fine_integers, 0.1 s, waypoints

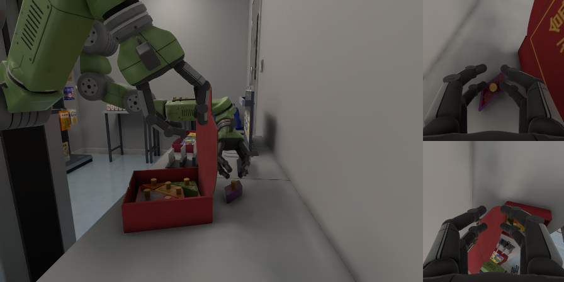R 540 -210 1029, 37 38 -85, -80 -33 -50, 24, tips 18 -20 146, 18 20 147, -18 20 147, -18 -20 146. L 598 62 844, 26 -71 -66, -94 -34 0, 24, tips 18 20 146, 18 -20 147, -18 -20 147, -18 20 147. Base. Camera 654 -579 1083, -19 96 -23, 98 20 1
54034,-21008,102917,-21934,13817,-1628,2379,1843,-1975,14629,1842,2004,14673,-1842,2047,14650,-1842,-2030,14645,59763,6249,84424,20469,-14275,9272,2358,1842,1974,14630,1842,-1984,14684,-1842,-1976,14685,-1842,2019,14670,0,0,0

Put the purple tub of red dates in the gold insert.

54076,-21018,102888,-21938,13815,-1633,2385,1843,-1982,14628,1842,1990,14592,-1842,2059,14712,-1842,-2039,14641,59657,6231,82650,20502,-14245,9420,2405,1842,1989,14708,1842,-1974,14671,-1842,-1964,14690,-1842,2060,14675,-26,40,-5
